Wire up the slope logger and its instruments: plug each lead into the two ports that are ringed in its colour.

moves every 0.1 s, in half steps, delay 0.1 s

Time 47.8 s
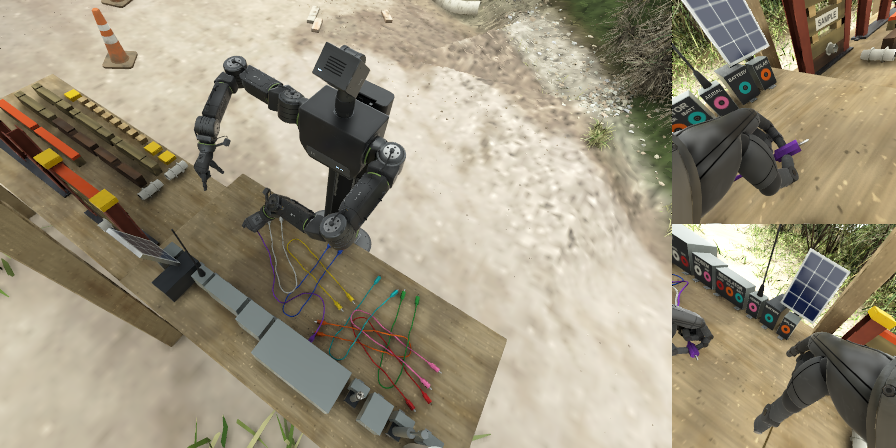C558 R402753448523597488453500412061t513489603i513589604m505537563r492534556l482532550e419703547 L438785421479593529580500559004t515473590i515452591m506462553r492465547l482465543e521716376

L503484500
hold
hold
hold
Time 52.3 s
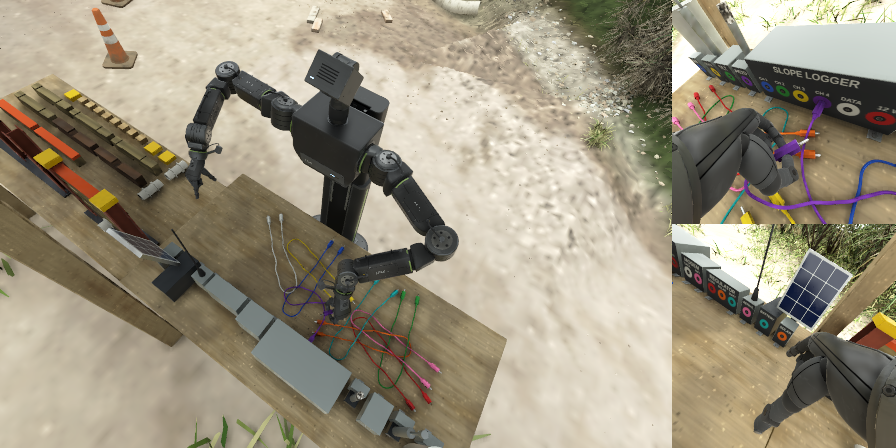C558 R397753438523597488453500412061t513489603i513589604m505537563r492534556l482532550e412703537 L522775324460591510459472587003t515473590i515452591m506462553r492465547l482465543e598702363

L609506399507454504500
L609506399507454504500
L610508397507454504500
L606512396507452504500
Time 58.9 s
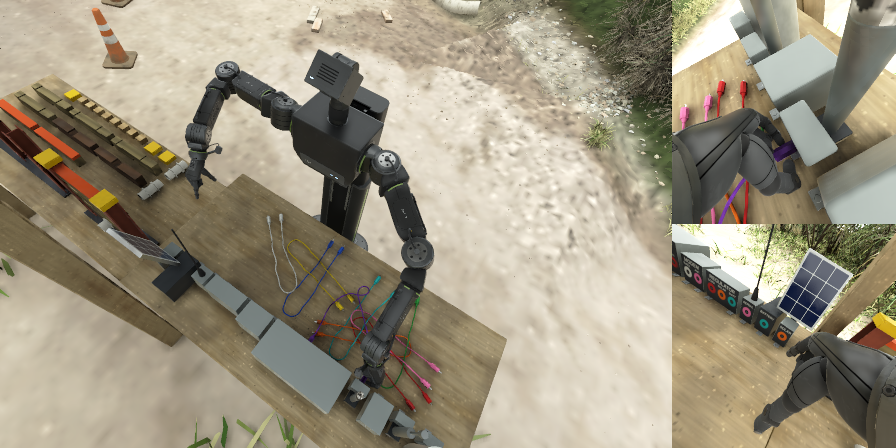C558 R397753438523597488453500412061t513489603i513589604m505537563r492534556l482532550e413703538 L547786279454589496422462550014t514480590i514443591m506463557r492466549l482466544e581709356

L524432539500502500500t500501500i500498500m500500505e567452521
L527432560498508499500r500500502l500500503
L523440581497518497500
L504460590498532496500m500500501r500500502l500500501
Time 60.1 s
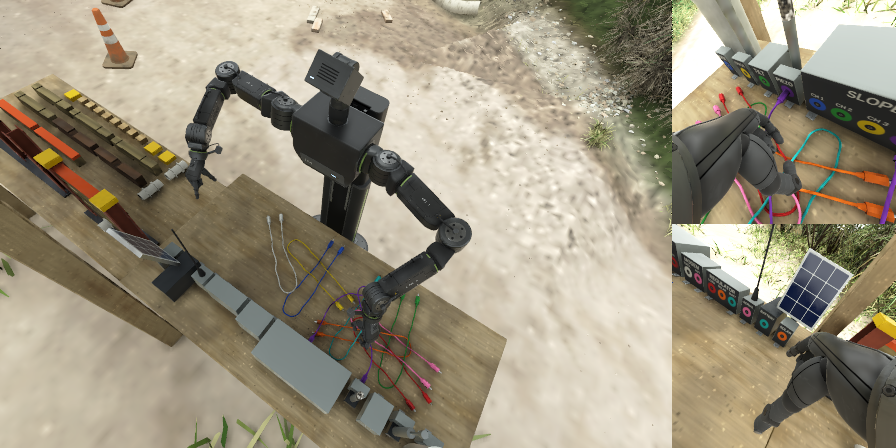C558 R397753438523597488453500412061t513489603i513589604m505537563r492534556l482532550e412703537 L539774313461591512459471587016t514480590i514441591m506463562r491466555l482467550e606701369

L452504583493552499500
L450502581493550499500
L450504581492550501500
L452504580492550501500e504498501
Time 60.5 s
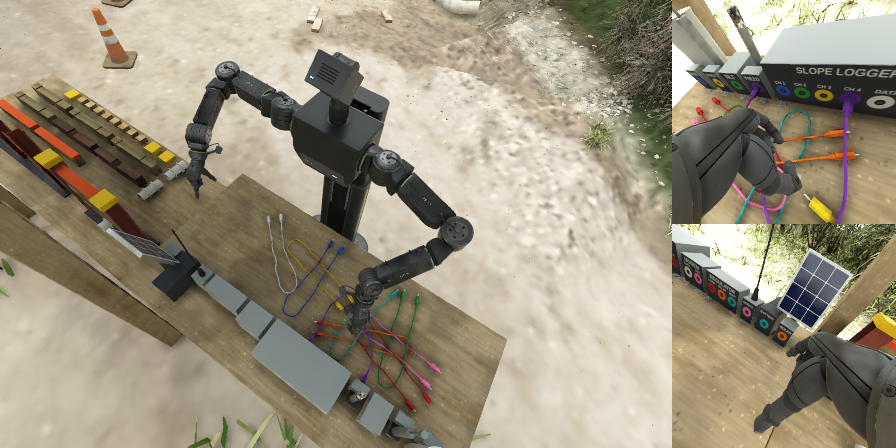C558 R397753438523597488453500412061t513489603i513589604m505537563r492534556l482532550e412703537 L531774326466592518484475596016t514480590i514441591m506463562r491466555l482467550e608702370

L453504581493552502500e498498499
L453502581493552502500
L452504583493552502500
L450502581493552505500
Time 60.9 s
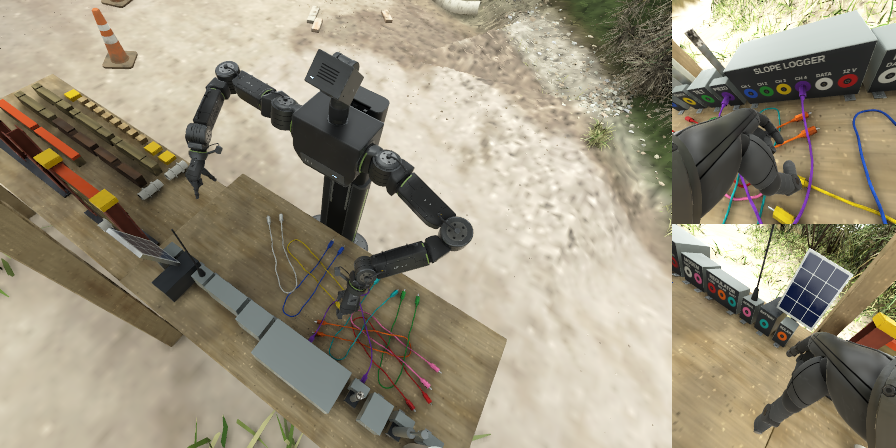C558 R397753438523597488453500412061t513489603i513589604m505537563r492534556l482532550e412703537 L524775339472593523512480597016t514480590i514441591m506463562r491466555l482467550e608702370

L452504583493552505500
L452504583493552505500
L452504583495550503500
L450504581493550505500
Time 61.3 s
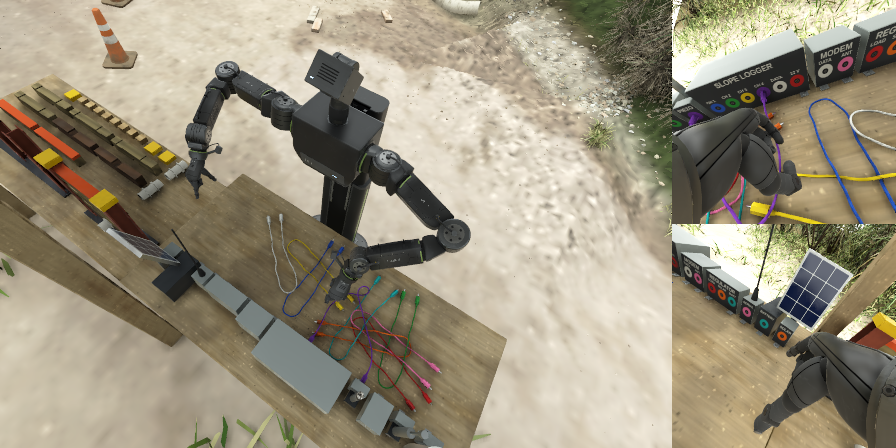C558 R397753438523597488453500412061t513489603i513589604m505537563r492534556l482532550e412703537 L516776352477594526539484591016t514480590i514441591m506463562r491466555l482467550e605703368

L450504581495550506500e467500477
L452504583495552506500e467502477
L452502580495552506500e463504476
L452502583496552507500e456506475
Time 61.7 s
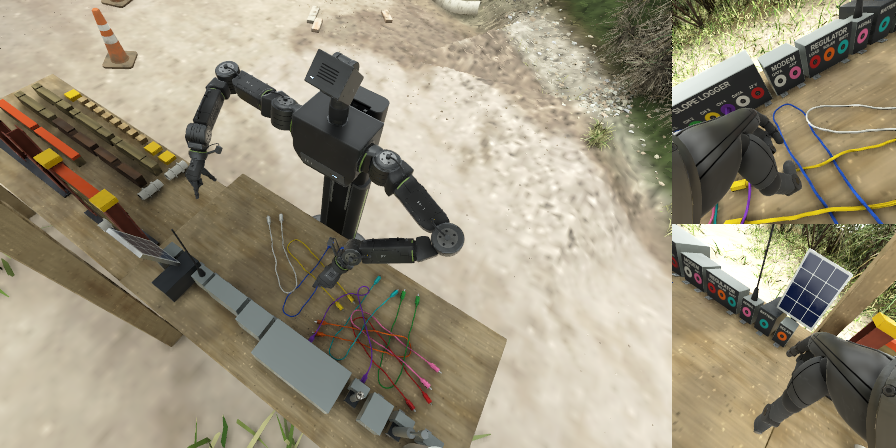C558 R397753438523597488453500412061t513489603i513589604m505537563r492534556l482532550e412703537 L508777364482594529563488577016t514480590i514441591m506463562r491466555l482467550e600704365

L452502583496550507500
L452504583496550507500
L452504583496550507500
L452504580498552509500
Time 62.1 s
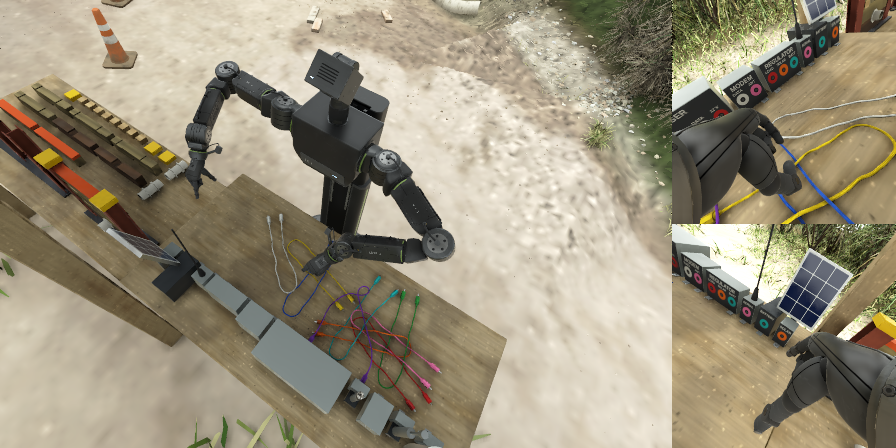C558 R397753438523597488453500412061t513489603i513589604m505537563r492534556l482532550e412703537 L500777377487594531582492557016t514480590i514441591m506463562r491466555l482467550e593705360

L450504581498552509500
L453504581498552509500
L453504581499550507500e417500473
L458502572501544508500e422494477
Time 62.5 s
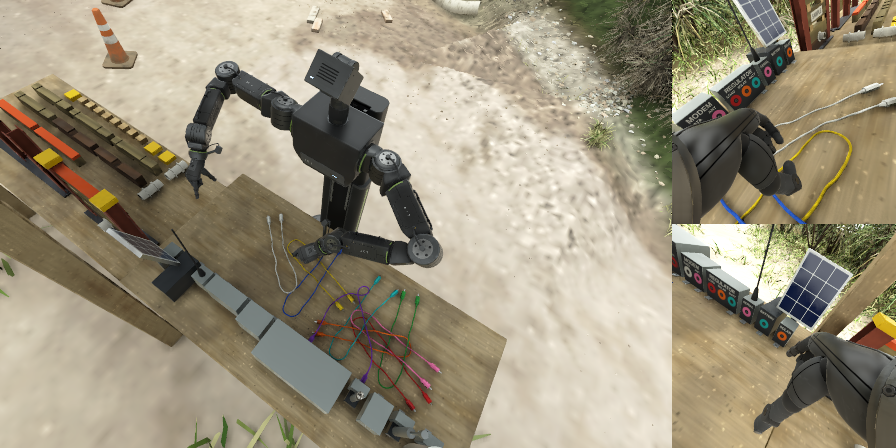C558 R397753438523597488453500412061t513489603i513589604m505537563r492534556l482532550e412703537 L492778390492594532595497532016t514480590i514441591m506463562r491466555l482467550e581706356

L465502562500538506500e432494481
L473500546500528506500e447496488
L481500534500522503500
L490500521
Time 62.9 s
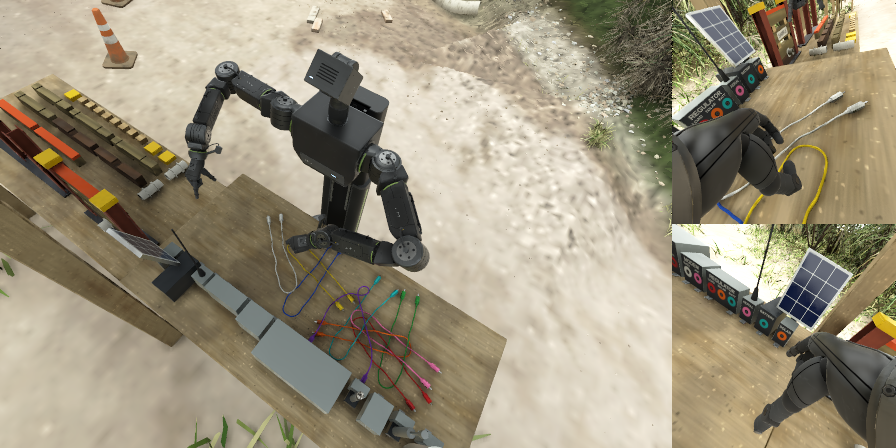C558 R397753438523597488453500412061t513489603i513589604m505537563r492534556l482532550e412703537 L487778398496594534599499514016t514480590i514441591m506463562r491466555l482467550e572705353

hold
hold
hold
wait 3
L503500500
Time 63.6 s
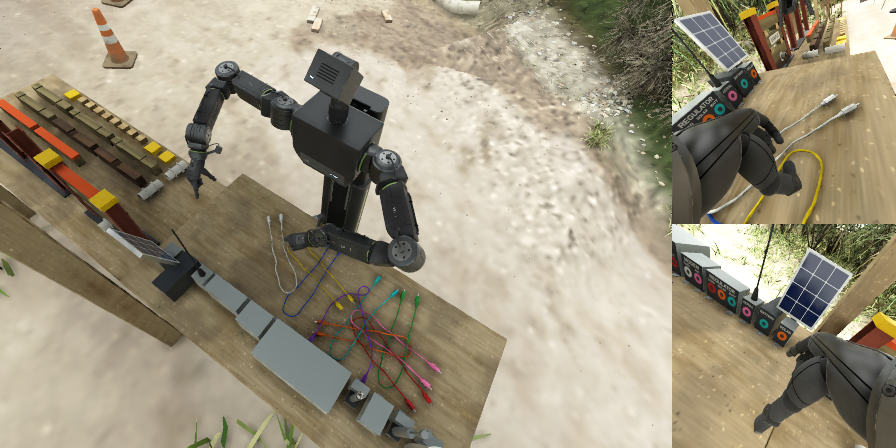C558 R397753438523597488453500412061t513489603i513589604m505537563r492534556l482532550e412703537 L486779399497594534599500511016t514480590i514441591m506463562r491466555l482467550e570705353

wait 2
B498496500
B494486500
B487471499
B481458499
B478450498
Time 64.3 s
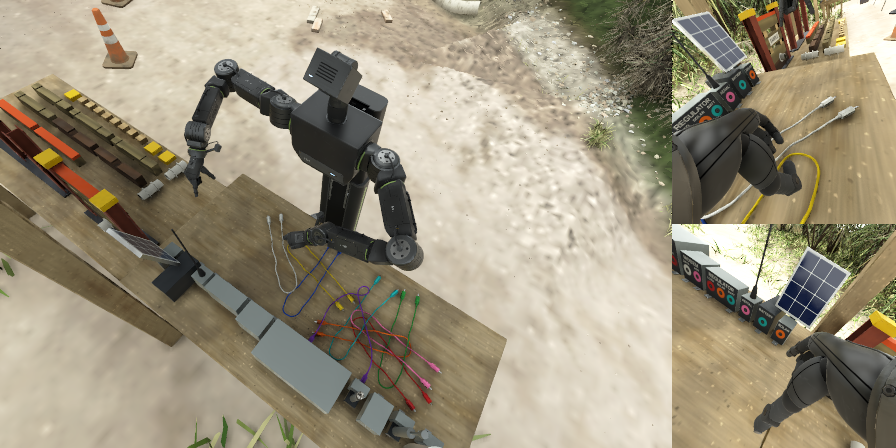C558 R393753444523597488453500412061t513489603i513589604m505537563r492534556l482532550e407703547 L483779405496594535599500511016t514480590i514441591m506463562r491466555l482467550e564705362

B478449498
B480454498
L505502494502500501500 B485465499
B491480500
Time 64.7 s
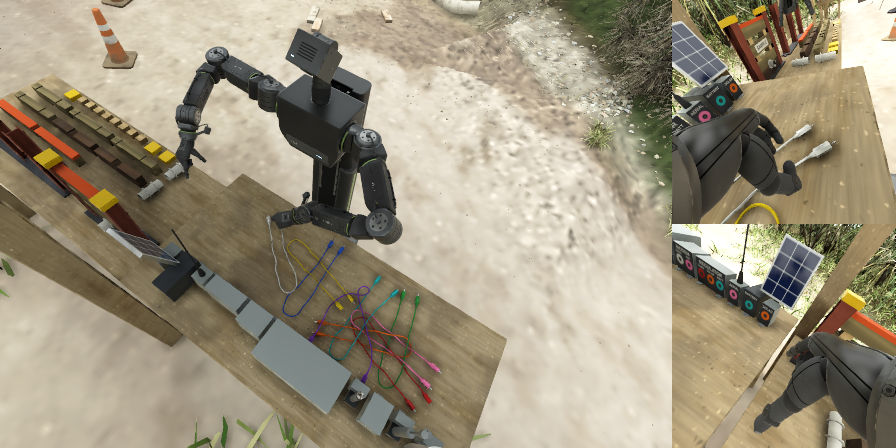C558 R379754465523596487453500412061t513489603i513589604m505537563r492534556l482532550e396703565 L469778426497594534599499510016t514480590i514441591m506463562r491466555l482467550e552705379

hold
hold
hold
L499498502
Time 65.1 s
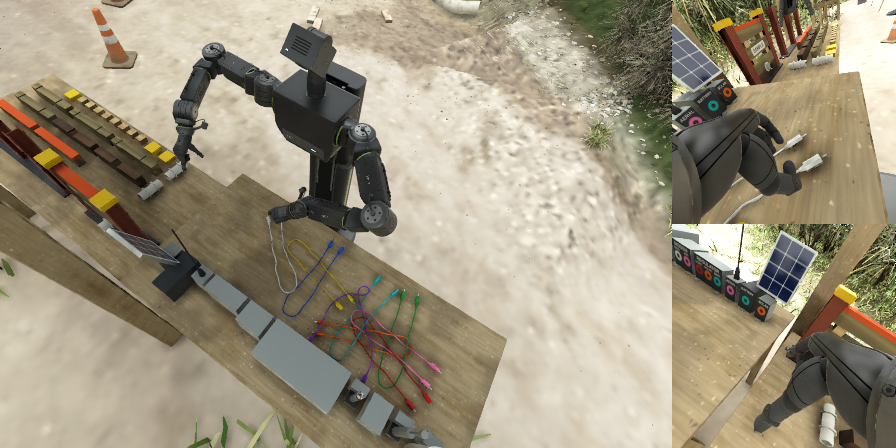C558 R379753467523597488453500412061t513489603i513589604m505537563r492534556l482532550e395703566 L468779427496594534599500511016t514480590i514441591m506463562r491466555l482467550e552705381

hold
hold
hold
hold
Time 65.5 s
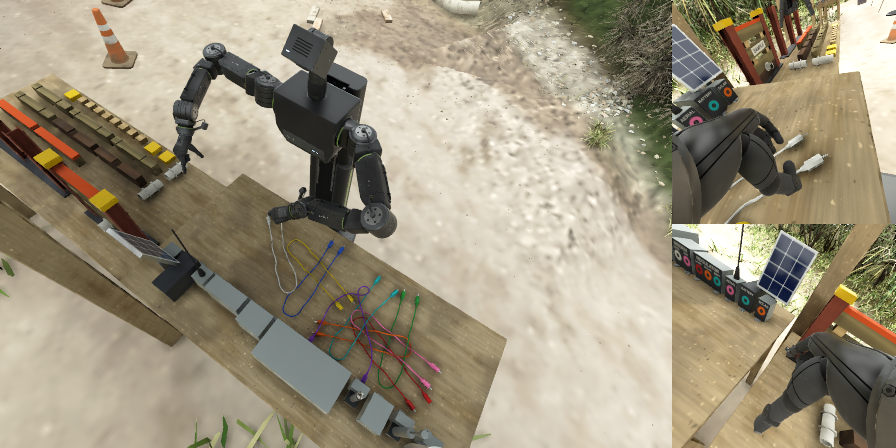C558 R378753467523596487453500412061t513489603i513589604m505537563r492534556l482532550e395703566 L468778428497594534599500510016t514480590i514441591m506463562r491466555l482467550e551705381

hold
hold
hold
L501510508
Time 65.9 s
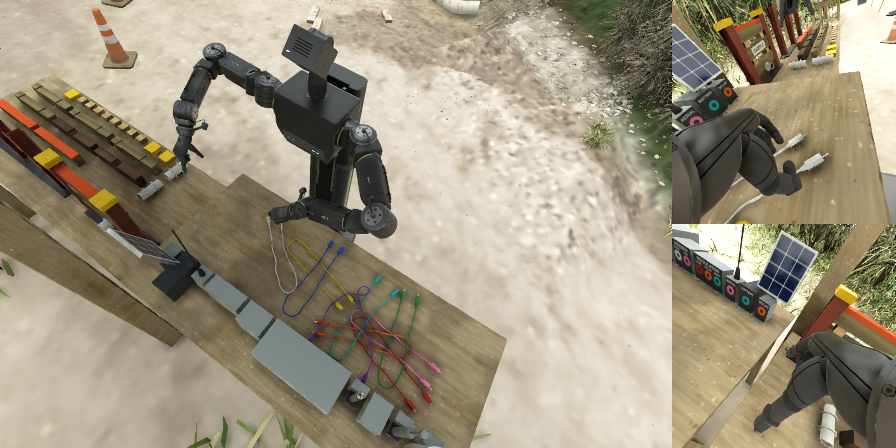C558 R379753467523597488453500412061t513489603i513589604m505537563r492534556l482532550e395703566 L468779427496594534599500511016t514480590i514441591m506463562r491466555l482467550e551705381

L498524517500498500500
L498548530500496500500
L497566537500494500500
L497568531
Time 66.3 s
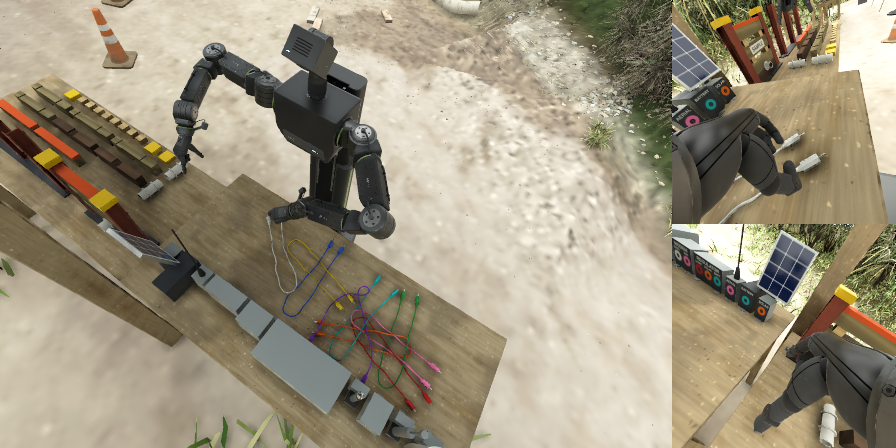C558 R378753467523597488453500412061t513489603i513589604m505537563r492534556l482532550e395703566 L467783430496594534599500512016t514480590i514441591m506463562r491466555l482467550e550713382

L499560520
L501548508
L502538504
L503528503
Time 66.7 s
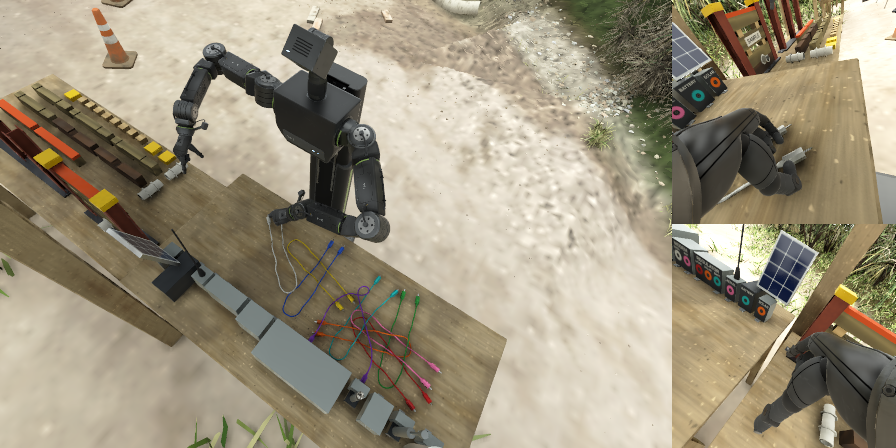C558 R378753467523597488453500412061t513489603i513589604m505537563r492534556l482532550e395703566 L466793433496594534599500513016t514480590i514441591m506463562r491466555l482467550e549721384

L502520501
L503512500
L503506500
hold
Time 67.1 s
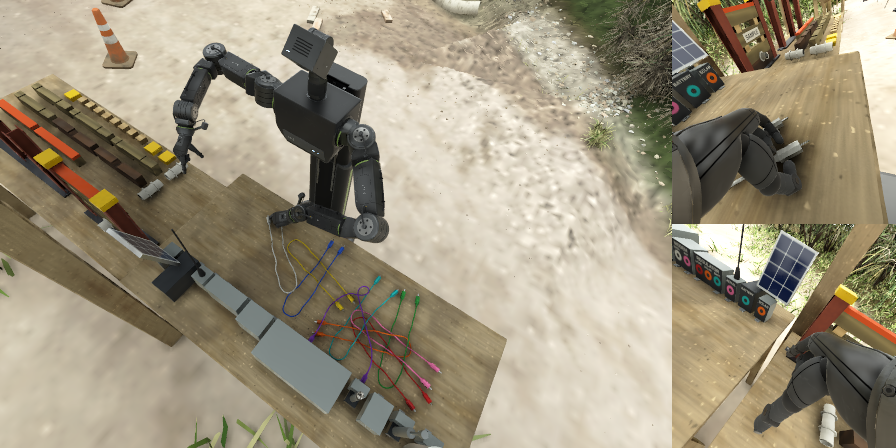C558 R378753467523597488453500412061t513489603i513589604m505537563r492534556l482532550e395703566 L466796434496594534599500513016t514480590i514441591m506463562r491466555l482467550e549723384

hold
hold
L502500501t500496500i500505500
hold
Lt500496500i500505500
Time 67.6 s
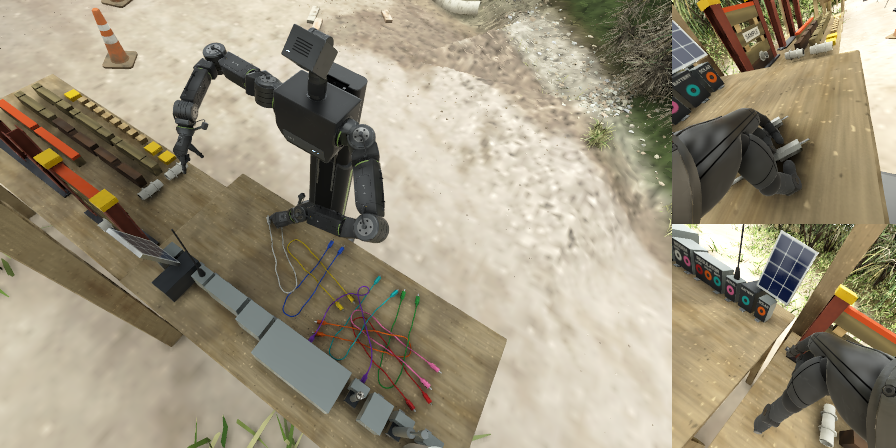C558 R378753467523597488453500412061t513489603i513589604m505537563r492534556l482532550e395703566 L467796434496594534599500513013t514479590i514443591m506463562r491466555l482467550e549723384

Li501505500
Lt501498500i501505500
Lt501498500i501505500
Lt500497500i500501500
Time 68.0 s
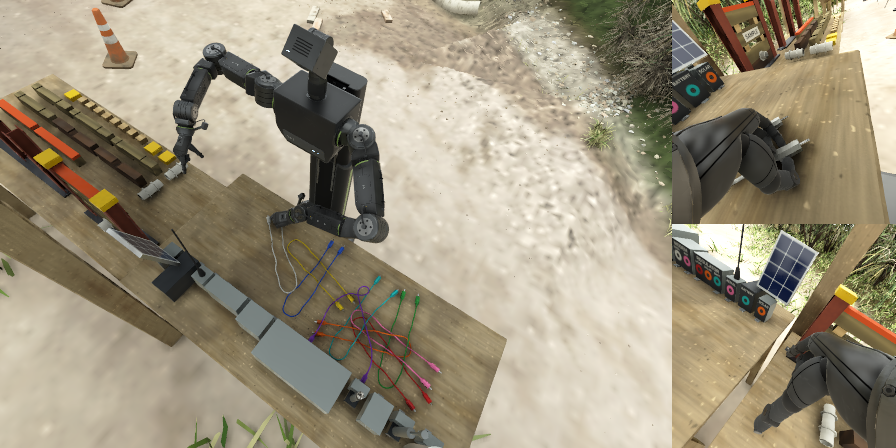C558 R378753467523597488453500412061t513489603i513589604m505537563r492534556l482532550e395703566 L466796434496594534599500513007t514476590i515449592m506463562r491466555l482467550e549723384

Lt500493497i501507496m500500499r500500499
Lt502484492i503515490m500500497r500500498l501500498
Lt503478487i505521484
Li505520485m500500497r500500498
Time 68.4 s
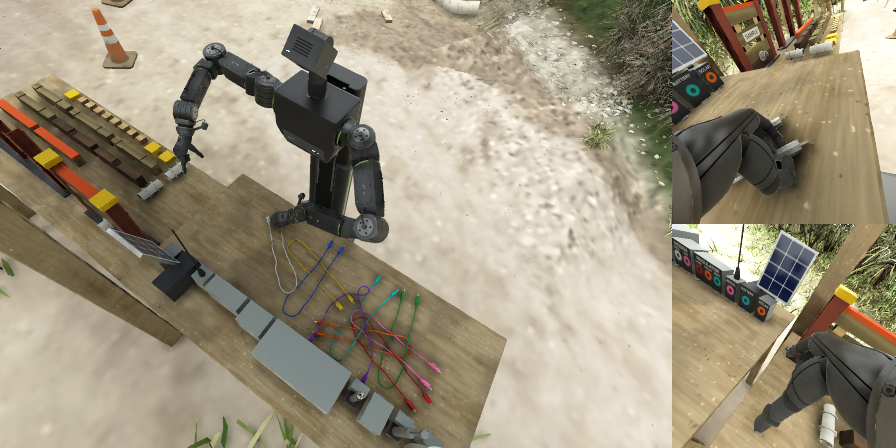C558 R378753467523597488453500412061t513489603i513589604m505537563r492534556l482532550e395703566 L466796434496594534599500513004t515473590i515451591m506463560r491466554l482467549e549723384

Lt503478487i505521485m500500497r500500498l501500498
Lr500500498
Li505522484m500500497r500500498l500500498
hold
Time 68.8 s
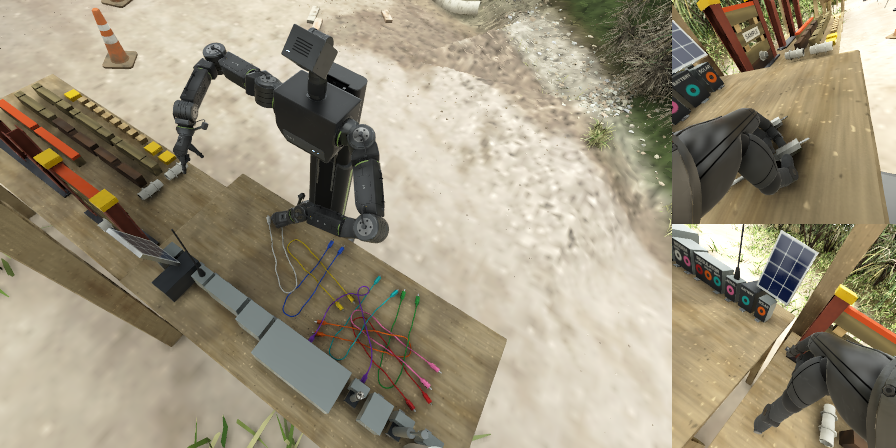C558 R378753467523597488453500412061t513489603i513589604m505537563r492534556l482532550e395703566 L466796434496594534599500513003t515473590i515451591m506463557r491466551l483467547e549723384

Lt503478486m500500498r500500498l500500498
hold
Lm500499498r500499498l500499498
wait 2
L503496500
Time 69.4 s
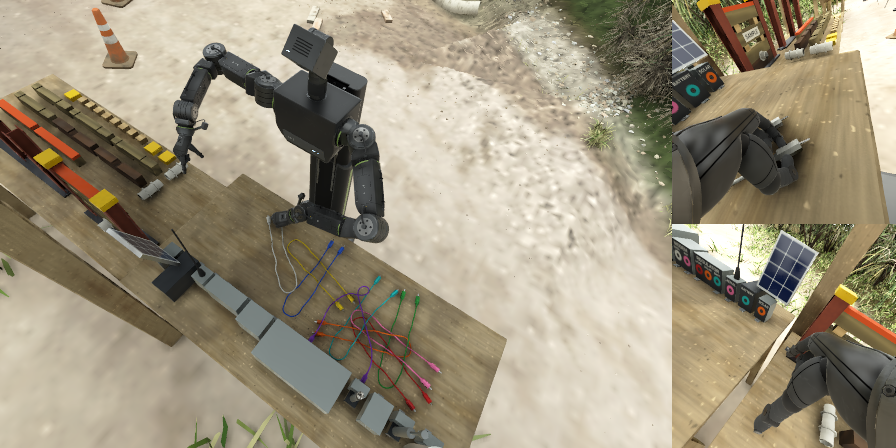C558 R378753467523597488453500412061t513489603i513589604m505537563r492534556l482532550e395703566 L466796434496594534599500513003t515473590i515451592m506462553r492466548l482466544e549723384

L502488501i505522483r500499499l500499499
L502476501
L502460501e499472492
L503448500e501464490
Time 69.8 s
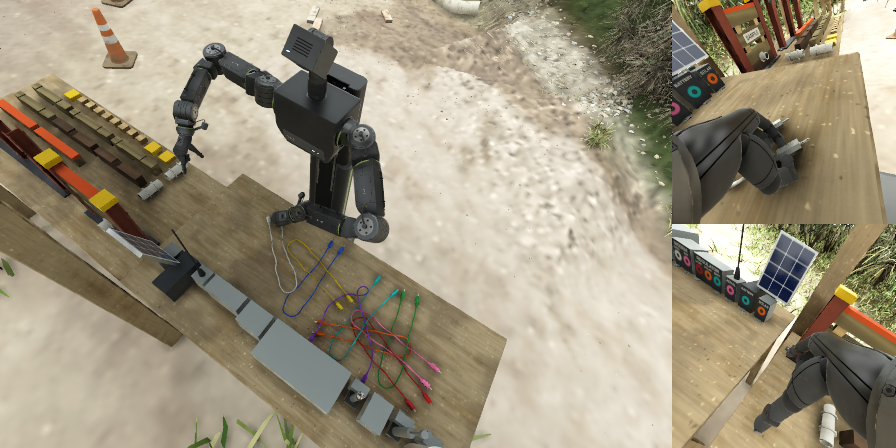C558 R378753467523597488453500412061t513489603i513589604m505537563r492534556l482532550e395703566 L466793434496594534599500513003t515473590i515451592m506462553r492465547l481465543e549722384

L503442500e502458489
L503442500e504460490
L503450503e502464491
L503462503e500472494
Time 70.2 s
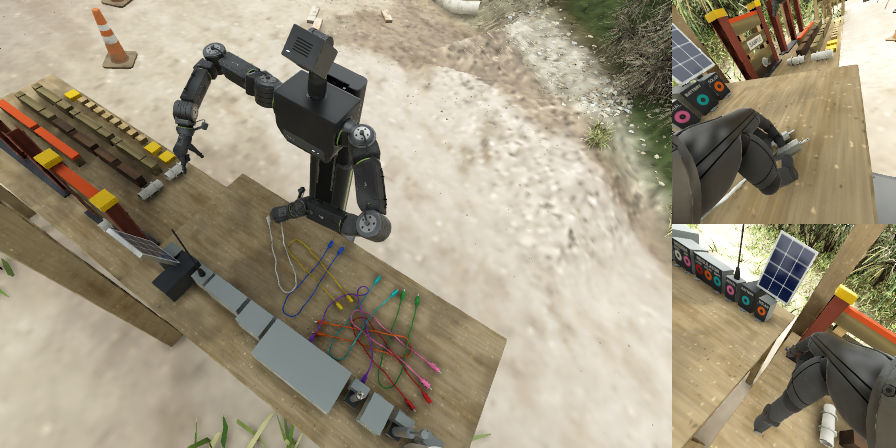C558 R378753467523597488453500412061t513489603i513589604m505537563r492534556l482532550e395703566 L467784433496594534599500513003t515473590i515451592m506462553r492465547l481465543e550715382

Le498482496
hold
hold
hold
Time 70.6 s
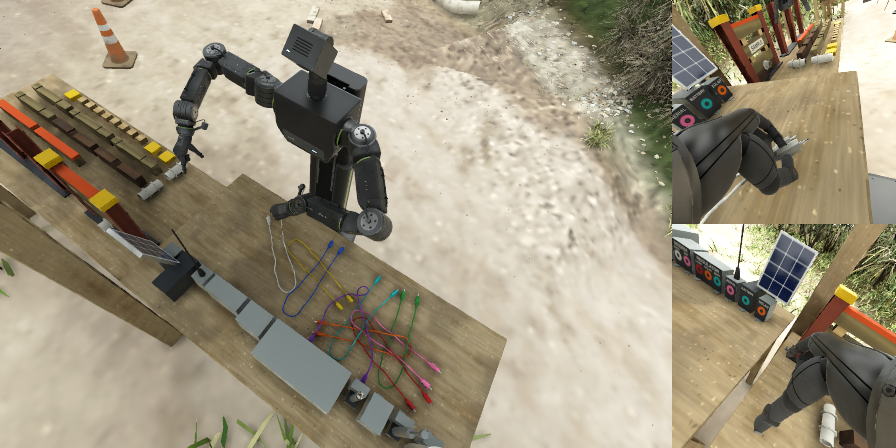C558 R378753467523597488453500412061t513489603i513589604m505537563r492534556l482532550e395703566 L467782434496594534599500513003t515473590i515451592m506462553r492465547l481465543e549713382

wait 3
L502492489500490500500
L501482474500482497500
L500470455501468496500
L497462439502458494500
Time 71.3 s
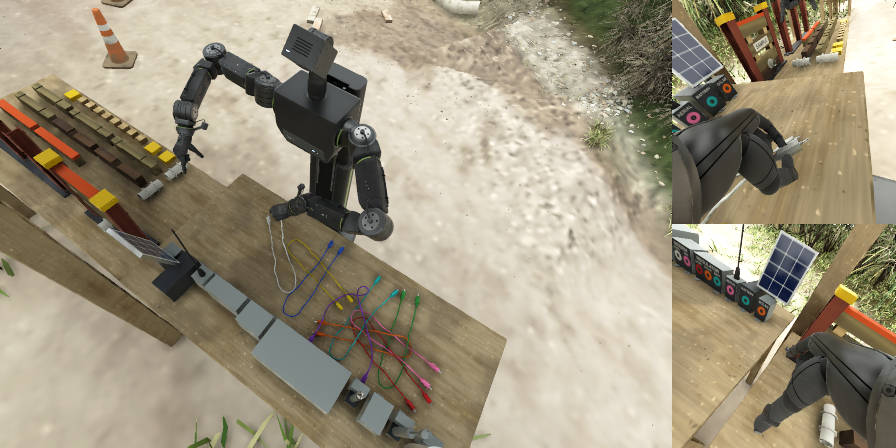C558 R378753467523597488453500412061t513489603i513589604m505537563r492534556l482532550e395703566 L466780430494594534598499521003t515473590i515451592m506462553r492465547l481465543e551712382

L495460429502452494500
L494460421502450494500
L494466415504448493500
L495472411504448493500e516478500
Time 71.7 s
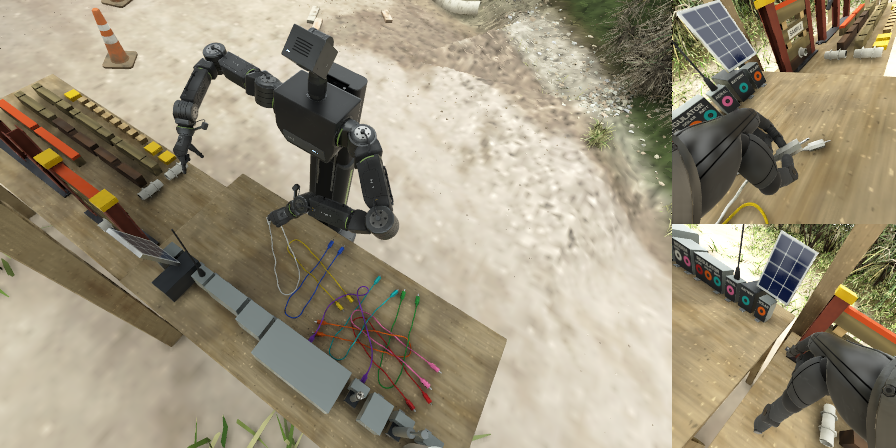C558 R379753467523597488453500412061t513489603i513589604m505537563r492534556l482532550e395703566 L465774418488594533589495546003t515473590i515451592m506462553r492465547l481465543e556710382

L495480411504448493500e508482499
L496488410504448493500e506486500
L499494409505448494500e504494501
L499500409505448494500e503496500
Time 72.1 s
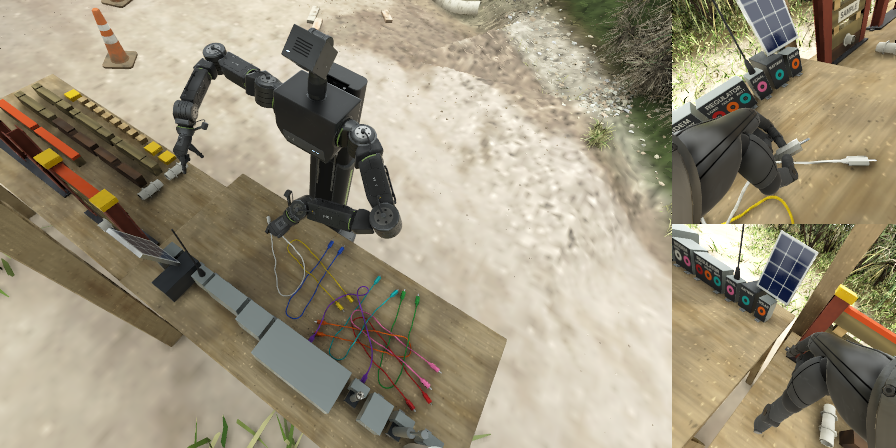C558 R378753467523597488453500412061t513489603i513589604m505537563r492534556l482532550e395703566 L464771404483593532572489569003t515473590i515451592m506462553r492465547l481465543e558707382

L502502412504448495500
L502504415504448495500
L504504416505448497500
L504506419505448497500
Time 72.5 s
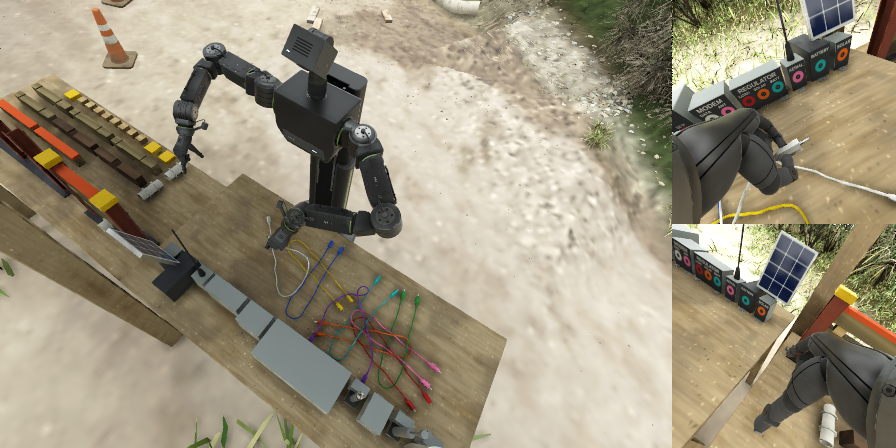C558 R379753467523597488453500412061t513489603i513589604m505537563r492534556l482532550e395702566 L464772390477593529550485586003t515473590i515451592m506462553r492465547l481465543e558707382

L507504422505448497500
L509506426507448498500
L512506428507448498500e489502498
L513504430507448498500e487498497
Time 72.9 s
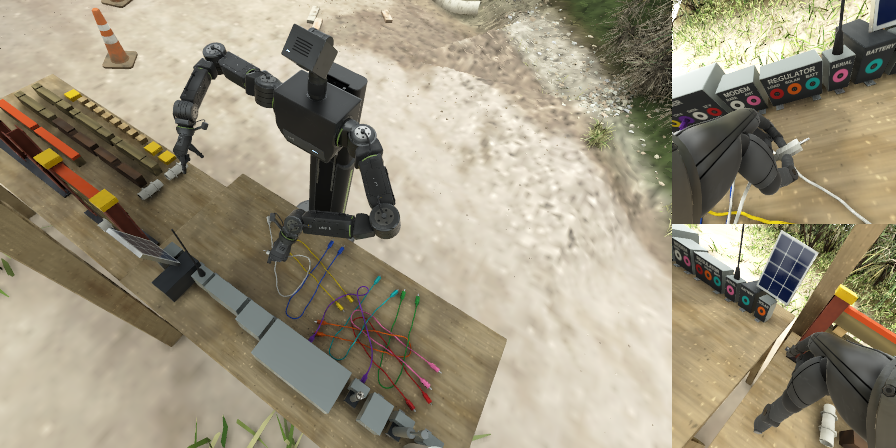C558 R379753467523597488453500412061t513489603i513589604m505537563r492534556l482532550e395703566 L465773378470592526523481595003t515473590i515451592m506462553r492465547l481465543e557709382

L515504434507448498500
L517504435508448499500
L518504439508448499500
L520506440507448501500
